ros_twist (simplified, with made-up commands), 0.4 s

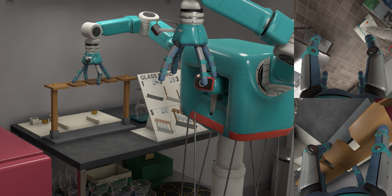R 354 -530 236, -3 -1 -100, 23 -97 0, 73, tips 0 -44 123, 93 0 112, 0 43 123, -85 0 117. L 436 398 436, 0 0 -100, 0 -100 0, 126, tips 0 73 123, 73 0 123, 0 -73 123, -73 0 123. Base. Camera 1047 1418 656, -43 -87 -23, -90 43 3

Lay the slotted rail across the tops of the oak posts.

right_twist: {linear: {x: -0.001, y: 0.001, z: -0.013}, angular: {x: -0.01, y: -0.04, z: 0.00}}
right_gripper: {position: 0.058}
right_thumb: {thumb_x: 0.000, thumb_y: 0.000, thumb_z: 0.000}
right_index: {index_x: 0.000, index_y: 0.000, index_z: 0.000}
right_middle: {middle_x: 0.000, middle_y: 0.000, middle_z: 0.000}
right_ring: {ring_x: 0.000, ring_y: 0.000, ring_z: 0.000}
left_twist: {linear: {x: 0.000, y: 0.000, z: 0.000}, angular: {x: 0.00, y: 0.00, z: 0.00}}
left_gripper: {position: 0.126}
left_thumb: {thumb_x: 0.000, thumb_y: 0.000, thumb_z: 0.000}
left_index: {index_x: 0.000, index_y: 0.000, index_z: 0.000}
left_middle: {middle_x: 0.000, middle_y: 0.000, middle_z: 0.000}
left_ring: {ring_x: 0.000, ring_y: 0.000, ring_z: 0.000}
cmd_vel: {linear: {x: 0.000, y: 0.000}, angular: {z: 0.000}}
